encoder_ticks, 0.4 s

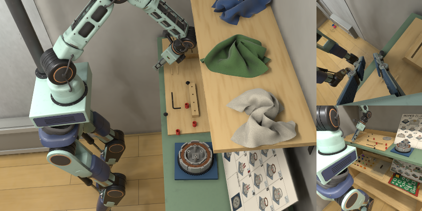R joints -26 46 -19 99 42 72 23, 399 206 917, -48 36 -80, 64 77 -3, 27. Torso joints 398. Base. Camera 412 -1011 2109, -2 63 -77, 99 -8 -9
1756,2577,1835,3174,2523,2863,2312,27,398,0,0,2048

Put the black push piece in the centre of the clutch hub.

1817,2639,1873,3099,2603,2928,2340,27,398,0,0,2048
